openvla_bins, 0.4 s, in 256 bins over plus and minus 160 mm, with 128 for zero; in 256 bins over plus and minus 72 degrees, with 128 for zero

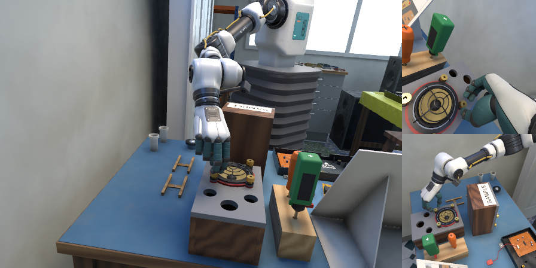R 34 73 649, -7 93 36, 22 37 -90, 21, tips 15 28 124, 24 65 125, 6 64 125, -10 40 66, -21 39 60. Base. Camera 456, 7 -93 -36

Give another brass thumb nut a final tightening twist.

127 132 130 128 128 128 48 129 131 127 127 126 128 128 126 127 128 128 128 128 128 128 128 128 128
